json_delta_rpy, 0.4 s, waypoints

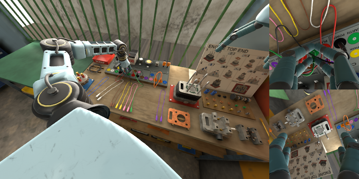R 547 -25 1228, 0 0 -100, 0 100 0, 112, tips 19 -66 131, 19 66 131, -19 66 131, -19 -66 131. L 468 475 883, 13 -3 -99, -1 100 -4, 0, tips 19 7 130, 19 -6 130, -19 -10 131, -19 8 131. Base. Head 43 54. Camera 106 51 1400, 43 40 -81, 68 -74 0

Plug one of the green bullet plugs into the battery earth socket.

{"right": {"position": {"x": 1.0, "y": 0.5, "z": -0.1}, "rotation": {"roll": -0.1, "pitch": 0.1, "yaw": 0.0}}, "left": {"position": {"x": 1.1, "y": -1.0, "z": -1.7}, "rotation": {"roll": -0.1, "pitch": 6.3, "yaw": -0.2}, "thumb": {"thumb_x": 0.0, "thumb_y": -2.6, "thumb_z": -1.0}, "index": {"index_x": 0.0, "index_y": 4.6, "index_z": -1.9}, "middle": {"middle_x": 0.0, "middle_y": 7.9, "middle_z": -2.9}, "ring": {"ring_x": 0.0, "ring_y": -7.2, "ring_z": -2.6}}, "base": {"forward": 0.0, "left": -0.1, "turn_left": 0.0}}
